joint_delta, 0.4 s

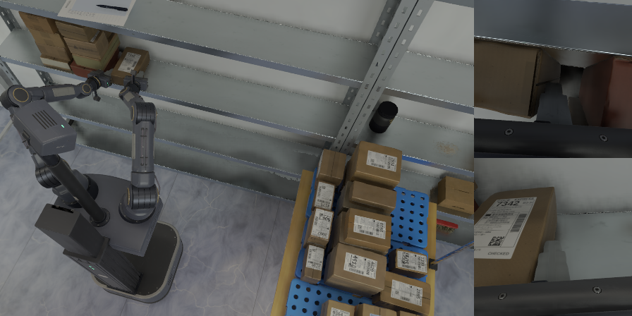R joints -25 62 5 75 48 -35 125, 723 80 1069, 93 15 -34, 14 -99 -5, 0. L joints 29 43 30 96 -4 -21 -36, 696 229 1070, 92 -19 -33, 18 98 -7, 0. Torso joints 576. Base. Camera -450 -706 2583, 47 10 -87, 25 -97 2

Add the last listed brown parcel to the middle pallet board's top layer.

R488484509519502499499501 L494483508517503507505501 B500500500
